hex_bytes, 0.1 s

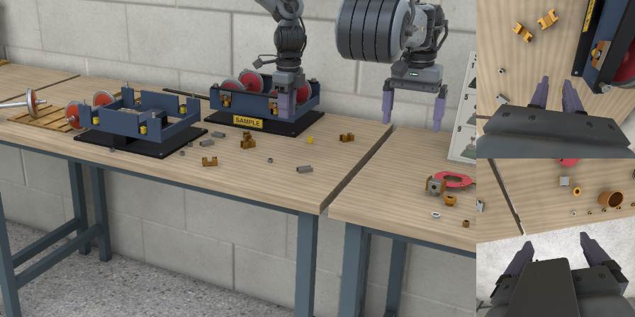R 363 428 1211, 0 100 0, 88 0 -48, 94. L 134 546 1624, 0 100 0, 52 0 85, 29. Base. Camera 638, 0 39 92, 100 0 0

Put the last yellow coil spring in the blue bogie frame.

8008008008008008000007368798528007F2809B09800800800
